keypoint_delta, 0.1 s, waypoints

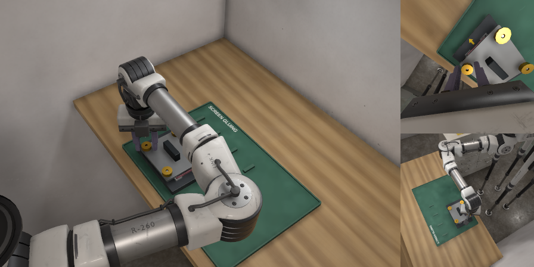R -132 765 675, 0 100 0, 100 0 4, 32. Base. Camera 819, 0 73 68, 100 -1 0

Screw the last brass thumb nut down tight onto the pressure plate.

R500500500507500476493500524 B500500500
